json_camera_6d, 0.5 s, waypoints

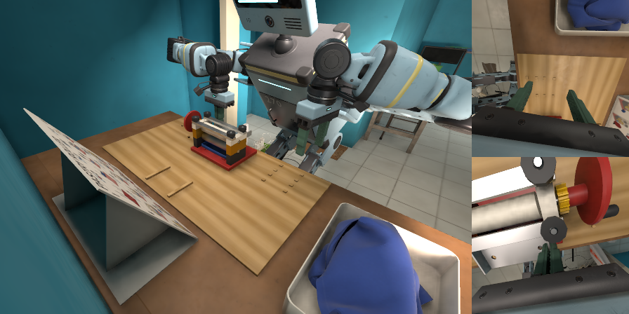R -64 -140 875, -3 84 55, -75 -38 54, 3. L 191 -29 572, -2 83 56, -79 33 -52, 68. Base. Camera 470, 2 -83 -55
{"right": {"position": [-0.064, -0.140, 0.875], "rotation": [-0.658, 0.397, -0.640, -0.752, -0.380, 0.539], "gripper": 0.003}, "left": {"position": [0.191, -0.029, 0.572], "rotation": [0.614, 0.449, -0.649, -0.789, 0.330, -0.518], "gripper": 0.068}, "base": [0.000, 0.000, 0.000]}

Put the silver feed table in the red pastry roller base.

{"right": {"position": [-0.065, -0.130, 0.882], "rotation": [-0.659, 0.396, -0.640, -0.752, -0.378, 0.540], "gripper": 0.000}, "left": {"position": [0.191, -0.030, 0.573], "rotation": [0.614, 0.449, -0.649, -0.789, 0.330, -0.518], "gripper": 0.068}, "base": [0.000, 0.000, 0.000]}
